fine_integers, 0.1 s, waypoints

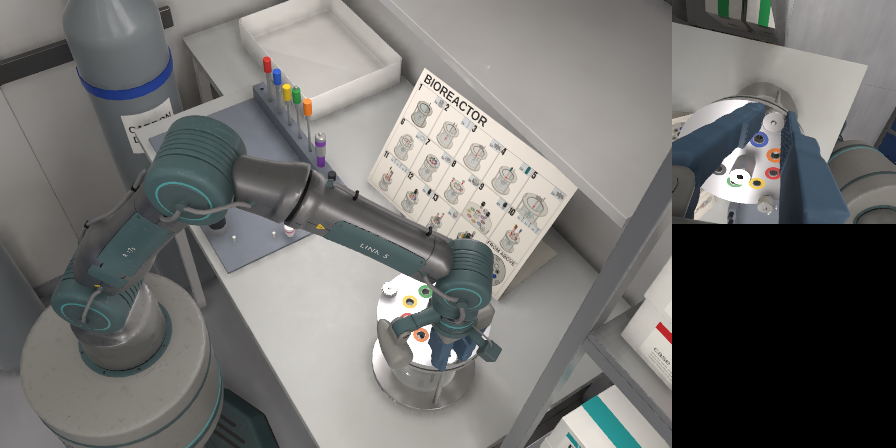R 257 -536 207, -1 -1 -100, -86 51 0, 25. Base. Camera -248 -668 1223, 50 34 -80, 56 -83 0
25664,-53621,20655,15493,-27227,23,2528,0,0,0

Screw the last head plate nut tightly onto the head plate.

26354,-53089,20649,4697,-31054,65,1500,-3,21,3
